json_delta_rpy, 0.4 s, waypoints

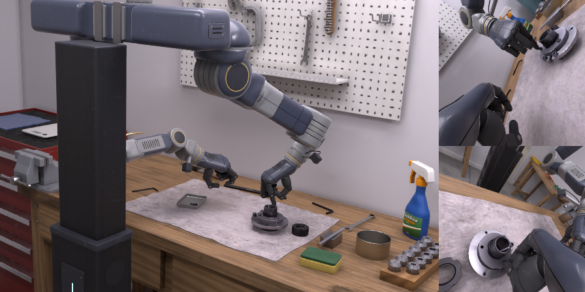R 489 -127 65, 0 0 -100, -79 61 0, 0, tips 21 44 80, 18 46 124, 6 44 74, -10 40 66, -22 39 60. L 495 71 72, 42 1 -91, -61 74 -27, 8, tips 17 -30 106, 18 -64 108, 7 -43 74, -10 -40 66, -21 -39 60. Base. Camera -932 -956 677, 78 57 -26, 60 -80 4

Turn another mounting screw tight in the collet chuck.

{"right": {"position": {"x": -4.0, "y": -2.3, "z": -9.1}, "rotation": {"roll": -0.3, "pitch": -0.3, "yaw": -18.2}, "thumb": {"thumb_x": 0.6, "thumb_y": -0.1, "thumb_z": -0.1}, "index": {"index_x": -0.6, "index_y": 3.0, "index_z": 1.0}, "middle": {"middle_x": 0.0, "middle_y": 0.0, "middle_z": -0.1}, "ring": {"ring_x": 0.0, "ring_y": 0.0, "ring_z": -0.1}, "little": {"little_x": -0.1, "little_y": 0.0, "little_z": 0.5}}, "left": {"position": {"x": 0.0, "y": 0.8, "z": -0.3}, "grip": 0.09, "thumb": {"thumb_x": 0.1, "thumb_y": 0.0, "thumb_z": -0.1}, "index": {"index_x": 0.0, "index_y": 0.6, "index_z": 0.1}, "middle": {"middle_x": 0.0, "middle_y": 0.0, "middle_z": 0.1}, "ring": {"ring_x": -0.1, "ring_y": 0.1, "ring_z": 0.0}, "little": {"little_x": 0.3, "little_y": -0.1, "little_z": 0.0}}}
